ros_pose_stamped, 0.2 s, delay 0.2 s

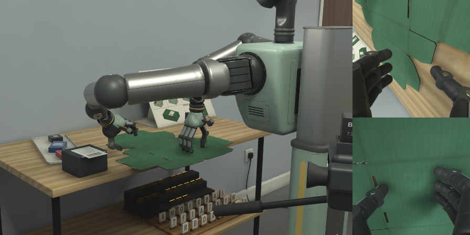R 452 -15 780, 2 1 -100, -1 100 1, 69, tips 0 -45 144, 23 42 146, 0 42 146, -23 42 146. L 593 232 825, 25 -71 -66, 2 68 -73, 59, tips 0 40 145, 23 -37 147, 0 -37 147, -23 -37 147. Base. Camera -769 1263 1302, 70 -67 -22, -69 -72 1
right_pose: {position: {x: 0.4516, y: -0.0155, z: 0.7797}, orientation: {x: -0.003, y: 1.000, z: 0.005, w: 0.010}}
right_gripper: {position: 0.0694}
right_thumb: {thumb_x: 0.0000, thumb_y: -0.0450, thumb_z: 0.1445}
right_index: {index_x: 0.0230, index_y: 0.0420, index_z: 0.1461}
right_middle: {middle_x: 0.0000, middle_y: 0.0421, middle_z: 0.1461}
right_ring: {ring_x: -0.0230, ring_y: 0.0421, ring_z: 0.1462}
left_pose: {position: {x: 0.5929, y: 0.2315, z: 0.8253}, orientation: {x: -0.039, y: 0.909, z: -0.397, w: 0.118}}
left_gripper: {position: 0.0593}
left_thumb: {thumb_x: 0.0000, thumb_y: 0.0395, thumb_z: 0.1449}
left_index: {index_x: 0.0230, index_y: -0.0374, index_z: 0.1467}
left_middle: {middle_x: 0.0000, middle_y: -0.0374, middle_z: 0.1467}
left_ring: {ring_x: -0.0230, ring_y: -0.0374, ring_z: 0.1467}
base: {forward: 0.0000, left: 0.0000, turn_left: 0.000}

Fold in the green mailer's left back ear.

right_pose: {position: {x: 0.4481, y: -0.0153, z: 0.7718}, orientation: {x: -0.003, y: 0.996, z: 0.003, w: 0.092}}
right_gripper: {position: 0.0706}
right_thumb: {thumb_x: 0.0000, thumb_y: -0.0443, thumb_z: 0.1454}
right_index: {index_x: 0.0230, index_y: 0.0435, index_z: 0.1465}
right_middle: {middle_x: 0.0000, middle_y: 0.0435, middle_z: 0.1465}
right_ring: {ring_x: -0.0230, ring_y: 0.0435, ring_z: 0.1465}
left_pose: {position: {x: 0.6007, y: 0.2284, z: 0.8098}, orientation: {x: -0.047, y: 0.891, z: -0.437, w: 0.111}}
left_gripper: {position: 0.0598}
left_thumb: {thumb_x: 0.0000, thumb_y: 0.0400, thumb_z: 0.1447}
left_index: {index_x: 0.0230, index_y: -0.0375, index_z: 0.1465}
left_middle: {middle_x: 0.0000, middle_y: -0.0375, middle_z: 0.1465}
left_ring: {ring_x: -0.0230, ring_y: -0.0375, ring_z: 0.1465}
base: {forward: 0.0000, left: 0.0001, turn_left: 0.000}
